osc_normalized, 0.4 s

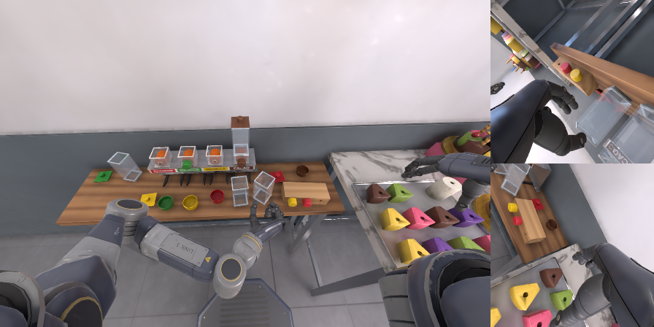R 320 -486 1053, 9 -15 -98, 87 50 0, 96, tips 15 -12 123, 21 106 124, 4 106 125, -13 107 122, -28 104 102. L 367 -76 910, 100 -1 -10, 4 94 35, 40, tips 15 -19 125, 23 -74 125, 6 -74 125, -10 -40 66, -21 -39 60. Base. Camera 110 -5 1419, 65 -3 -76, -4 -100 0

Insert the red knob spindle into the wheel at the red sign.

[0.000, 0.000, 0.000, 0.000, 0.000, 0.000, -1.00, 0.000, 0.000, 0.000, 0.000, 0.000, 0.000, 0.000, 0.000, 0.000, 0.000, 0.000, 0.000, 0.000, 0.000, 0.000, -0.071, -0.548, -0.247, -0.009, -0.011, -0.017, 0.17, 0.000, 0.000, 0.000, 0.000, 0.000, 0.000, 0.000, 0.000, 0.000, 0.000, 0.000, 0.000, 0.000, 0.000, 0.000, 0.000, 0.000, 0.000]
